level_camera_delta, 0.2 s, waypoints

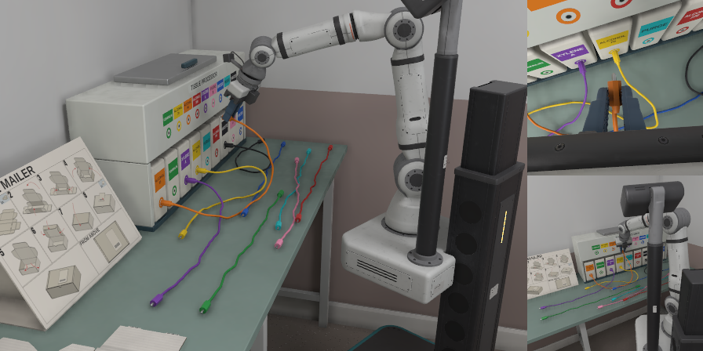R -100 465 1722, -44 86 25, 48 -1 88, 14. Base. Camera 713, 0 35 94, 100 0 0

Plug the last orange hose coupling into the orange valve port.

R432505494499474501486
